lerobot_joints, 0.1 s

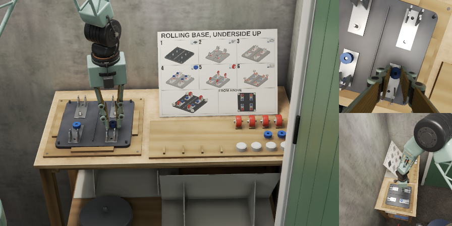R joints 33 42 121 0 17 -41, 575 -354 55, 0 0 -100, 15 -99 0, 24. Torso joints 145. Base. Camera -916 -568 1145, 81 1 -58, 0 -100 -2
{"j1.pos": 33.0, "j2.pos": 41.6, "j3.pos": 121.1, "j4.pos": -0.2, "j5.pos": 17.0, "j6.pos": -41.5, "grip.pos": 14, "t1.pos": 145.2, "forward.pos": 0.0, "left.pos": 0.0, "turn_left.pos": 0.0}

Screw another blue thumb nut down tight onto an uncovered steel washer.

{"j1.pos": 33.2, "j2.pos": 41.6, "j3.pos": 121.0, "j4.pos": 0.9, "j5.pos": 17.3, "j6.pos": -21.9, "grip.pos": 8, "t1.pos": 145.2, "forward.pos": 0.0, "left.pos": 0.0, "turn_left.pos": 0.0}
